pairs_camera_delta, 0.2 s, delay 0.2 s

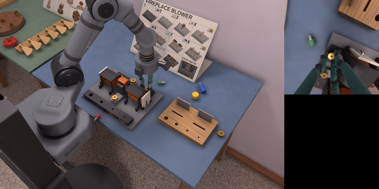R 25 -31 1213, 3 65 76, 45 67 -59, 25. Base. Camera 940, -3 -65 -76

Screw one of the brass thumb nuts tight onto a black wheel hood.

position x=+0 y=+0 z=+0 grip=+15 | base forward=+0 left=+0 turn_left=+0.0
